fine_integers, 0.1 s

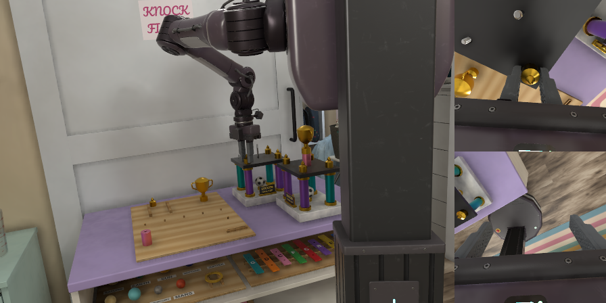R 407 -177 335, 0 0 -100, 0 -100 0, 110. L 486 289 168, 0 0 -100, -66 -75 0, 25. Base. Camera -740 181 459, 97 14 -21, 12 -99 -9
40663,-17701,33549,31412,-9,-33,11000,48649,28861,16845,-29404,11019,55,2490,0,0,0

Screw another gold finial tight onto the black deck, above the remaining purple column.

40678,-17668,33540,31417,-7,-44,11000,48759,28890,16863,-27717,14764,61,1293,-5,2,3
